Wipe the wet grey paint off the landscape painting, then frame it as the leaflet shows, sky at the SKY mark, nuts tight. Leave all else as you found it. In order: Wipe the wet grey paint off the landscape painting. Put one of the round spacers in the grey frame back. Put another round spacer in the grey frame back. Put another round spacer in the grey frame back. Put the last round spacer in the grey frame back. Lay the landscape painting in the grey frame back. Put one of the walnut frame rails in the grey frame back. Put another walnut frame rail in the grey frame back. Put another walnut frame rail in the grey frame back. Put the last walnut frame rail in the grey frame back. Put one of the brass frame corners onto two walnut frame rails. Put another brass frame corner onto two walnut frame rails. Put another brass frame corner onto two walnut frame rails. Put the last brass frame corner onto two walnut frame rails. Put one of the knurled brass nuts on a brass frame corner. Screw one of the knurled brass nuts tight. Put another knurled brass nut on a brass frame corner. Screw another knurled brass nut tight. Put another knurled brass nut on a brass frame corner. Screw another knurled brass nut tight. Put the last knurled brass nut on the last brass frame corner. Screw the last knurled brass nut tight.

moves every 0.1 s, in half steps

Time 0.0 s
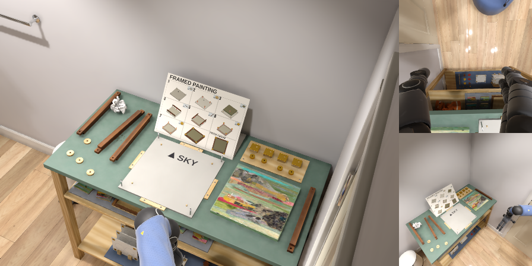C544 R496857440500600501414500551152t500408677i515590678m485590678e504755330

R498496499
hold
R496492499e503498503
R496484499e503490503
R496476499e503482503
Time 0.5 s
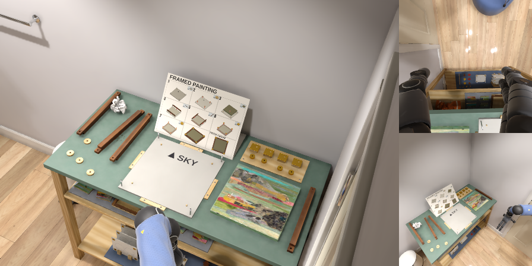C544 R496855439500600500414499551152t500408677i515590678m485590678e504754330

R496470499e503478503
R498464499e503472503
R498458499e503466503
R496452499e501460503
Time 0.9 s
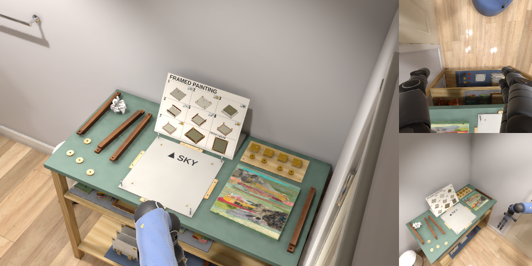C544 R496848439500600500414499551152t500408677i515590678m485590678e504747330

R496446501e501458503
R496442501e499456502
R498448499e501460503
R498456499e504462501
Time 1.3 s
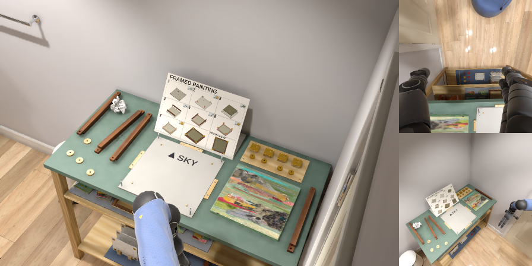C544 R496837439500600500414499551152t500408677i515590678m485590678e504737330

R498456499e503462503
R496454499e503462503
R496456499e504464501
R496456499e504462501
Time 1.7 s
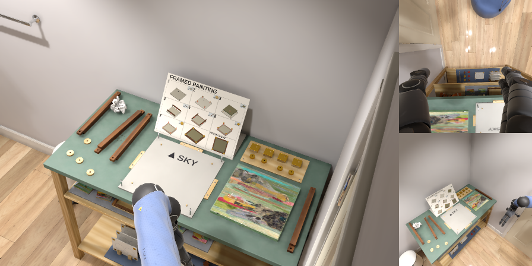C544 R496828439500600501414499551152t500408677i515590678m485590678e504728330

R498452499e503460503
R496450499e501458503
R496454499e503462503
R496456499e503464503
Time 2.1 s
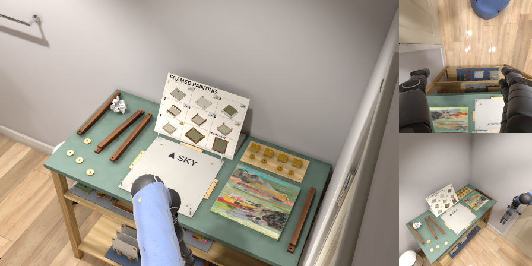C544 R496819439500600500414499551152t500408677i515590678m485590678e504719330

R497456501e503464503
R497456501e503462503
R496454499e503460503
R496454499e504460501
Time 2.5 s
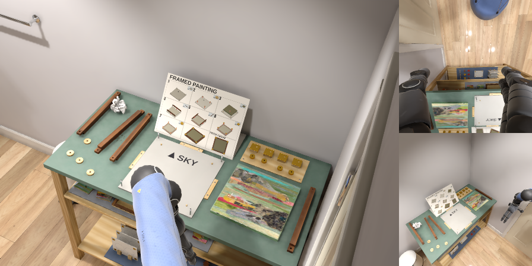C544 R496810440500600500414499551152t500408677i515590678m485590678e504710330

R496450499e504460501
R496452499e503460503
R496454499e503460503
R496454499e503460503
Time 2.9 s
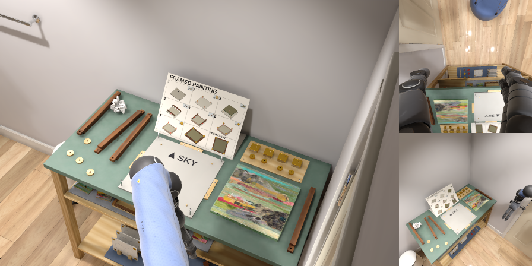C544 R496802439500600500414499551152t500408677i515590678m485590678e504701330

R496454499e503460503
R496452499e503460503
R496450499e503460503
R496452501e503460503
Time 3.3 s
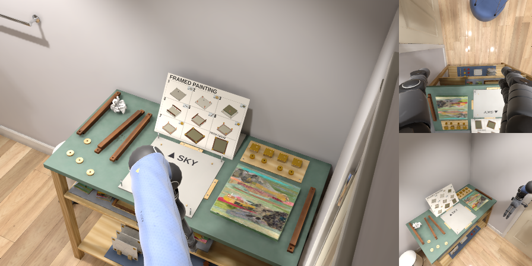C544 R496791439500600500414499551152t500408677i515590678m485590678e504691330

R496454501e503460503
R496454499e503460503
R496452499e504460501
R496450499e501460503
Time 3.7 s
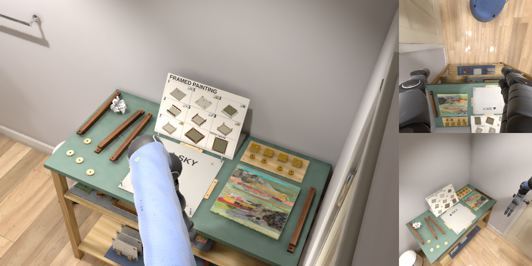C544 R496782440500600501414499551152t500408677i515590678m485590678e504682330

R496456499e503462503
R496452499e503460503
R498452499e503458503
R496450499e503458503
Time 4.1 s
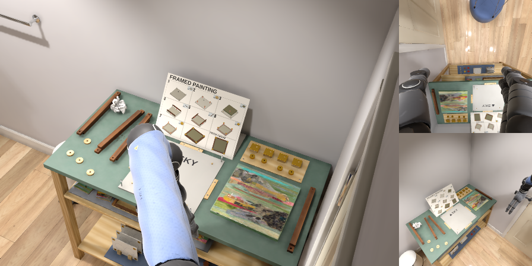C544 R496773439500600500414499551152t500408677i515590678m485590678e504673330

R496452499e503460503
R496452501e503460503
R496454501e503460503
R496456499e503462503
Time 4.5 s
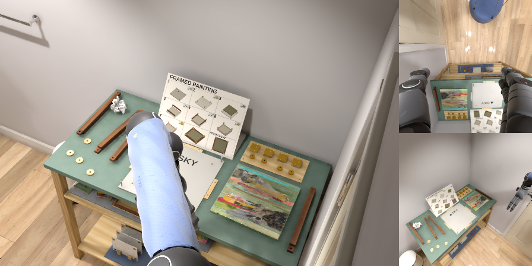C544 R496763440500600501414499551152t500408677i515590678m485590678e504663330

R496460499e506466502
R496468499e508470503
R496474499e505476504
R496482499e503488503
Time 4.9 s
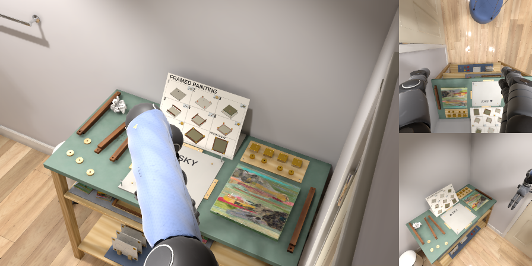C544 R496758440500600500414499551152t500408677i515590678m485590678e504656330

R496488499e501496503
hold
hold
hold
R496492499
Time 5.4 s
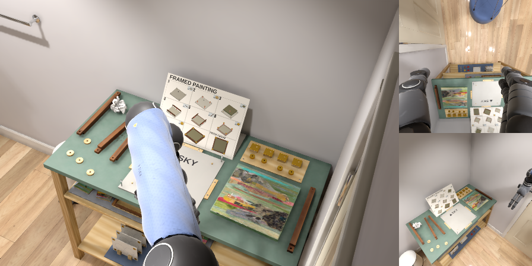C544 R496757440500600500414499551152t500408677i515590678m485590678e504655330

R496480501e503488503
R496462501e503470503
R494448500e503458503
R494442498e502456501
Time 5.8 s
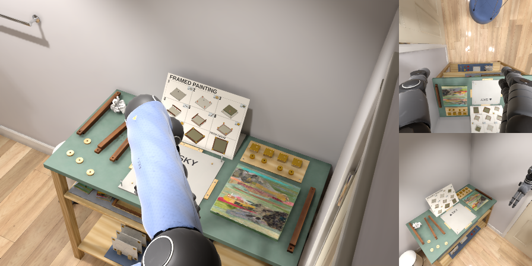C544 R496751440500600501414499551152t500408677i515590678m485590678e504649330

R496442499e502456501
R496448499e501458503
R496456499e503462503
R496460499e505464504
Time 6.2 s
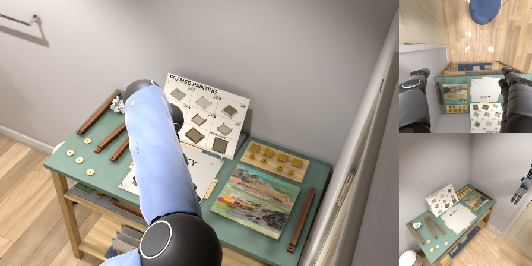C544 R496741439500600501414499551152t500408677i515590678m485590678e504639330

R496472499e507472505
hold
hold
hold
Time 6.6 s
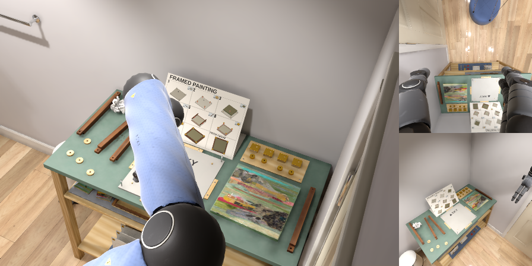C544 R496738439500600500414499551152t500408677i515590678m485590678e504635330

hold
hold
hold
B503501500
B506501501
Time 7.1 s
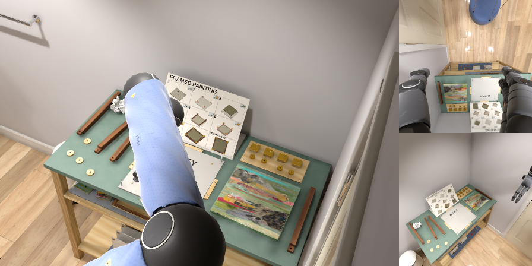C544 R496737440500600501414499551152t500408677i515590678m485590678e504635331

R497498503 B510502501
B514503501
B517504501
B520505502
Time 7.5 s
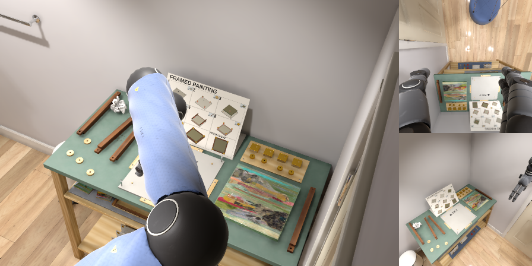C544 R498737446500600500414499551152t500408677i515590678m485590678e506635337

B524506502
B528506502
B531507503
B533508503
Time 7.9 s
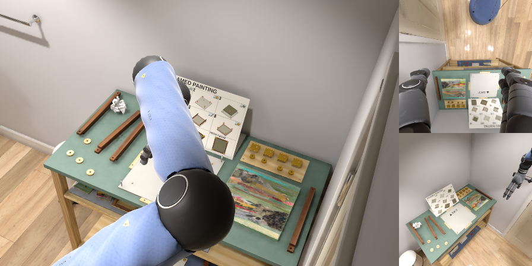C544 R500737458500600501414499550152t500408677i515590678m485590678e509635349

B536509503
B539509504
B542509504
B544510504
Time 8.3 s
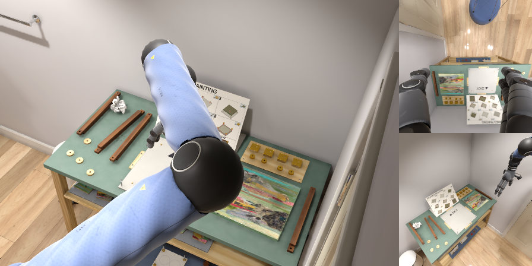C544 R504737475500600501413499550152t500408677i515590678m485590678e514635366

B546511504
B548511504
B549511504
B550512505
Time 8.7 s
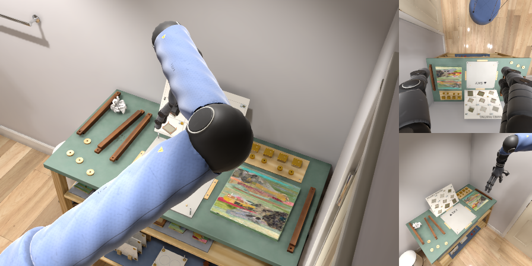C544 R508737496500600500413499549152t500408677i515590678m485590678e519635387

B552512505
B553512504
B554513504
B554513505
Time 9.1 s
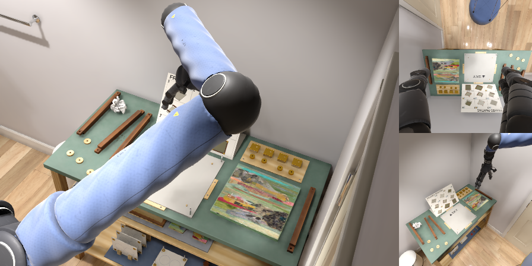C544 R512737517500600500412499548152t500408677i515590678m485590678e525635411

B555513505
B554513505
B554512505
B553512505
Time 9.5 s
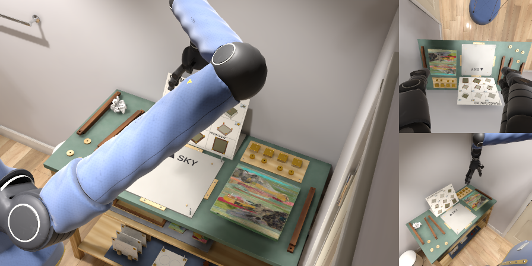C544 R516737545500600500411499546152t500408677i515590678m485590678e531635436

B553512505
B552512504
B550512504
B548512504
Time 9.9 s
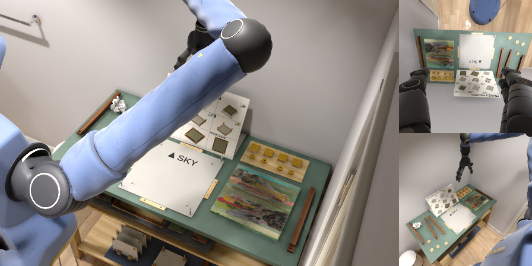C544 R520737568500600500411499545152t500408677i515590678m485590678e536635460

B547511504
B545510504
B543510504
B541509504
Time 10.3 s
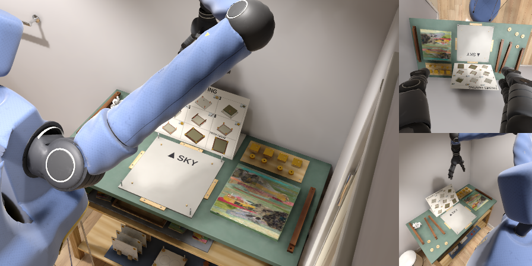C544 R523737589500600500410499544152t500408677i515590678m485590678e540635481

B538509503
B535508503
B532508503
B529507503
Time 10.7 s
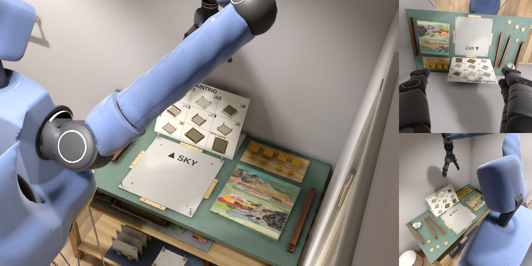C544 R525737606500600500410499543152t500408677i515590678m485590678e543635497

B526506502
B523505502
B520504502
B516504502
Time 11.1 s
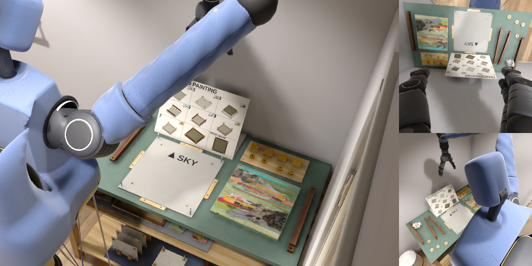C544 R526737616500600500409499542152t500408677i515590678m485590678e545635508

B512503501
B509502500
B505501500
hold
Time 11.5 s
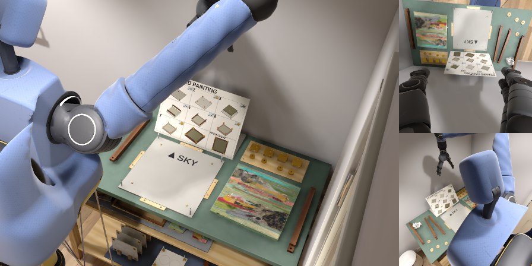C544 R527737621500600500409499542152t500408677i515590678m485590678e546635512

hold
R475498499500502500500
R449498501500504500500
R421498502500506500500
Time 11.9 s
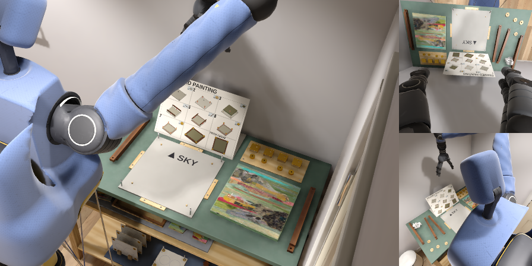C544 R522737620499600500410499544152t500408677i515590678m485590678e545635514

R406496501500508500500e486494522
R413496501500506500500e486492522
R430496499500504500500e489496519
R450498497500504500500
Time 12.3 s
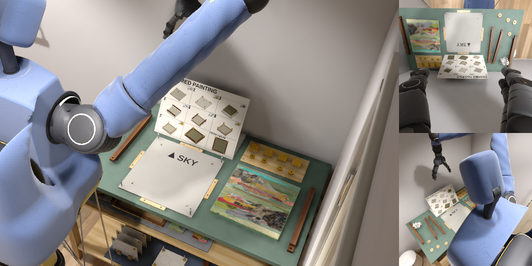C544 R505737621500600500412500547152t500408677i515590678m485590678e542633518

R456498497
R445496500499504502500
R428498500499506502500
R432498501e488496521
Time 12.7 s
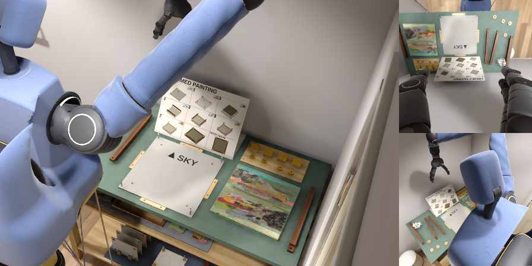C544 R495737620500600500414500551152t500408677i515590678m485590678e539632522

R447496500500504500500e488496515
R450496497500504500500e491498514
R446498498500504500500e491502518
R437498499500506500500e487500525
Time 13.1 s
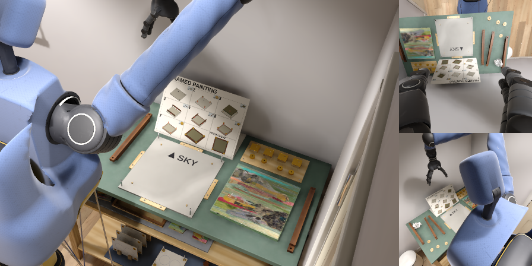C544 R484737620501600500415500553152t500408677i515590678m485590678e536630525

R432498501499506502500e484498526
R441498500
R453498500502502501500
R448498498502504501500
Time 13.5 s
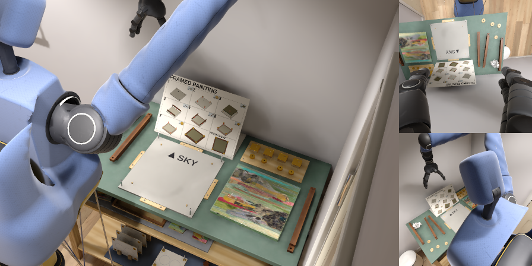C544 R472737621500600500417500556152t500408677i515590678m485590678e532629530

R435496498500506500500
R432496499500506500500e477496530
R441500500e481496525
R449502499499504502500e488502521
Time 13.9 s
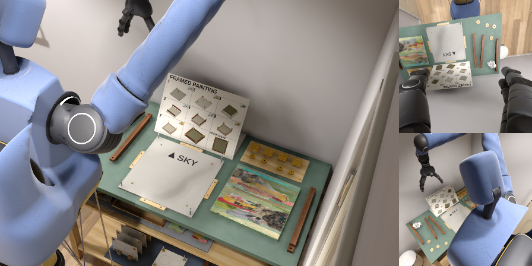C544 R460737620501600500419500559152t500408677i515590678m485590678e526628536

R456506499
R458524498500504500500
R460544499
R466574501e503538546
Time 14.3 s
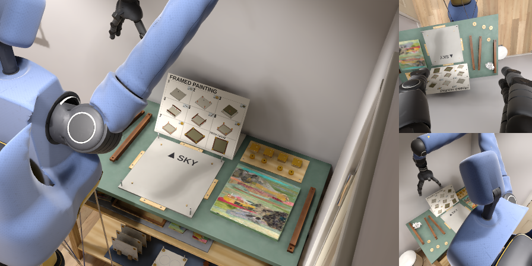C544 R452743620501600500421500561152t500408677i515590678m485590678e524630542

R472600501499502502500e510550550
R477616498e514562556
R477620498e513568560
R478624496e510572563
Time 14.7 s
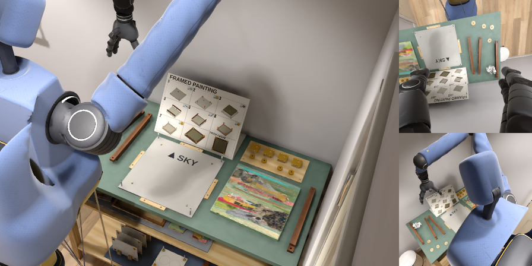C544 R447766621500600499421501562152t500408677i515590678m485590678e524641555

R475624498502502501500e505574563
R475624498e503578563
R478624496e499582561
R480622497e498584559
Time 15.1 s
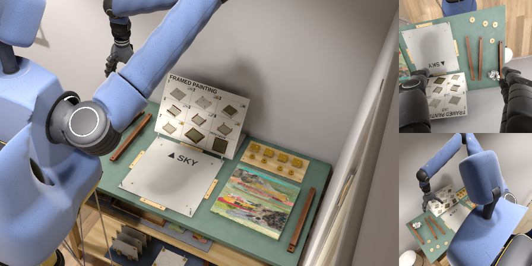C544 R443793620500600499422501563152t500408677i515590678m485590678e523656568

R479620499502502501500e495584556
R479612499e490582552
R482600498
R482586498
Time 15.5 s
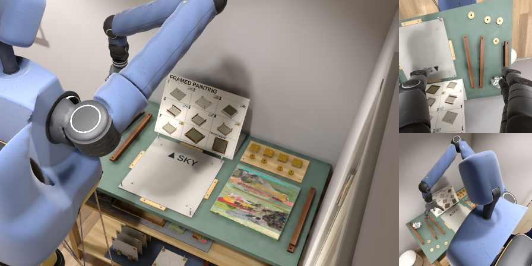C544 R439814620500600499423501563152t500408677i515590678m485590678e520672580

R486576497503502499500
R488562498e491546524
R488552498
R489538500
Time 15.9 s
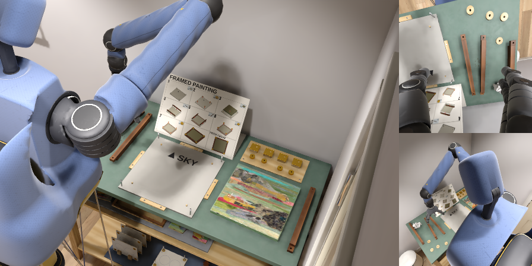C544 R437831620500600500423500564152t500408677i515590678m485590678e518683586

R492528499
hold
R497502497
hold
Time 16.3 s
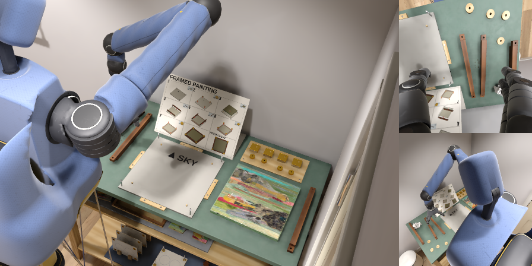C544 R436835620500600500423500564152t500408677i515590678m485590678e517686587

R496498499
hold
hold
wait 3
R494496498
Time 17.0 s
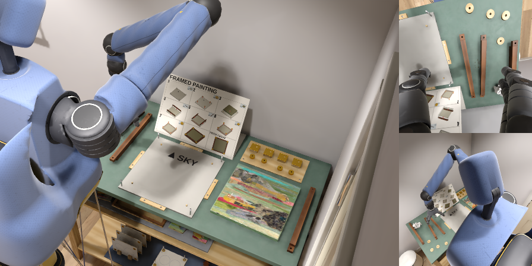C544 R436835620500600500423500564152t500408677i515590678m485590678e517686587

hold
hold
hold
R495498520500508500500t500508500i500492500m500492500
R493498544500518500500t500512500i500488500m500488500
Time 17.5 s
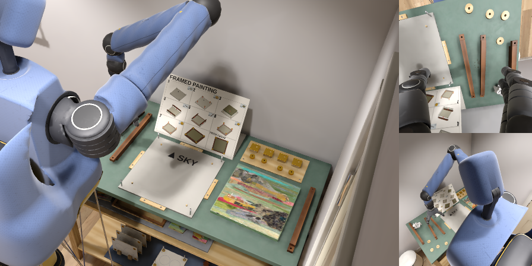C544 R436835622500600500424500565152t500410677i515588678m485588678e517687588

R489498566500526500500t500511500i500489500m500489500e481512517
R488498574500530500500t500509499i500490499m500490499e476512519
R489498562500526500500t500507500i500489500m500489500
R491498543502520501500t500506500i500489500m500489500
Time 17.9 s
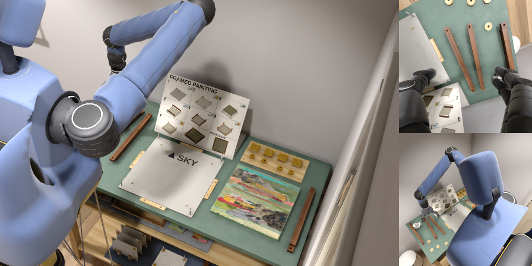C544 R434835636500600499438501579126t500424677i515573678m485573678e512689591

R493496542503518499500t500506500i500490500m500490500
R493496549503520499500t500507500i500496500m500496500
R491498550500520500500t500507500i500497500m500497500
R490500547500520500500t500498500i500498500m500498500e479514516
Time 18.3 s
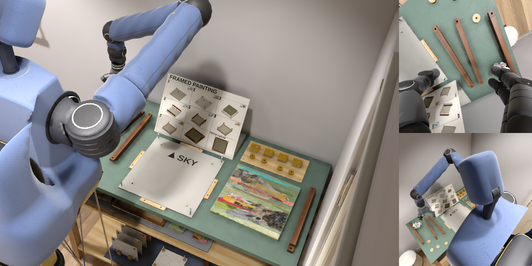C544 R433835645500600499450500587110t500432677i515565678m485565678e509692594

R491498543501518498500t500506501i500490500m500490500
R491496543503516499500t500503500i500499500m500499500
R491498548502518501500t500508500i500496500m500496500
R492498552502522501500t500501499i500504500m500504500
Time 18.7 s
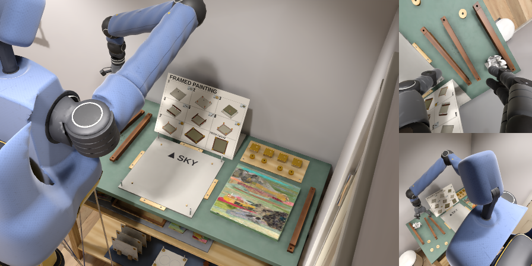C544 R431835655500600500462500592102t500436677i515560678m485560678e505694597

R492498546500520500500
R492498540501516498500
R491498543503518499500e473512516
R491498550503520499500e471514517
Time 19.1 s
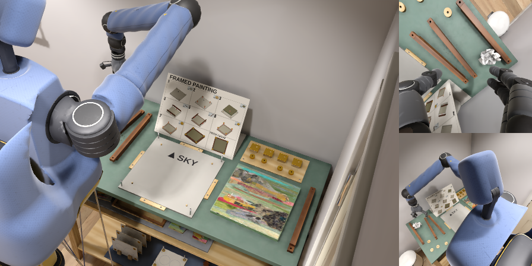C544 R430835665500600500475500597104t500436677i515562678m485562678e500697600

R493496544500518500500e473516516
R492498535500514500500
R495500532503514499500
R494506534503514499500
